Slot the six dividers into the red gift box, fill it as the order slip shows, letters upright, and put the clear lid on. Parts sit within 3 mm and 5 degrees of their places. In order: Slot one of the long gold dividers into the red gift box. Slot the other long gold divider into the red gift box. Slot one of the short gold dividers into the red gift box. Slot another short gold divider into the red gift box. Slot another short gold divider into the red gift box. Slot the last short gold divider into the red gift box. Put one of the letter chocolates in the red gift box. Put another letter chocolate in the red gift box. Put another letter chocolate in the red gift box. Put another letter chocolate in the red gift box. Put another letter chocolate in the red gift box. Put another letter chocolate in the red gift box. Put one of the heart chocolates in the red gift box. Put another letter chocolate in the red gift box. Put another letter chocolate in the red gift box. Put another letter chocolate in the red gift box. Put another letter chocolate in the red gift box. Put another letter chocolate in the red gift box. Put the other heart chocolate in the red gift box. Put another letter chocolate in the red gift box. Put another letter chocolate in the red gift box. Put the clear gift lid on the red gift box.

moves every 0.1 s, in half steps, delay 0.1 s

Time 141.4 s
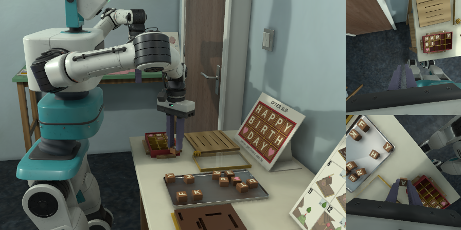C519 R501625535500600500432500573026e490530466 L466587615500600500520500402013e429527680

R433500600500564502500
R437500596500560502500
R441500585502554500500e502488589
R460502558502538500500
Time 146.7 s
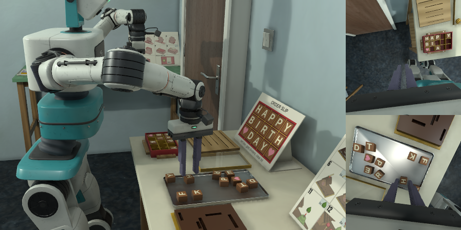C519 R515631494500600500407500463033e475537436 L466587615500600500520500402013e429527680

R500516500
R500514500
R500510500
hold
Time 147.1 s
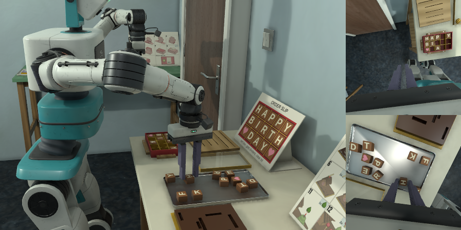C519 R515633494500600500407500463033e475538436 L466587615500600500520500402013e429527680

hold
R500500500500500500497
hold
hold
R500500500500500500497
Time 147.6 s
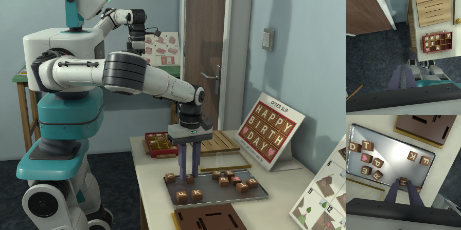C519 R515634494500600500407500463030e476539436 L466587615500600500520500402013e429527680

hold
R500500500500500500497
hold
R500500500500500500497
hold
R500500500500500500497
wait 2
R500488500
R500476500
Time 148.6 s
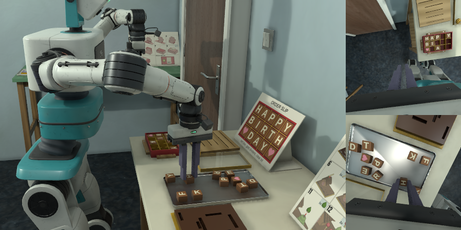C519 R515634494500600500407500463026e475538436 L466587615500600500520500402013e429527680

R500462502
R497456510
R485470536500504502500
R473490568500508502500e530482542
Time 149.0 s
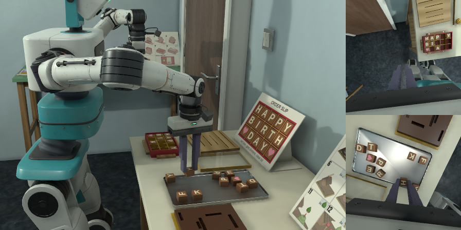C519 R515626495500600500407500463026e474536436 L466587615500600500520500402013e429527680

R463498596498510500500
R457500613500510500500
R454500620502512500500
R452500620500512500500
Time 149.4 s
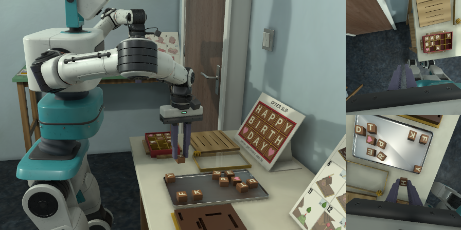C519 R508625515500600500405500469026e483532448 L466587615500600500520500402013e429527680

R454500616500512500500e538492602
R458502605502512500500e527492595
R472502575502508500500
R484502543
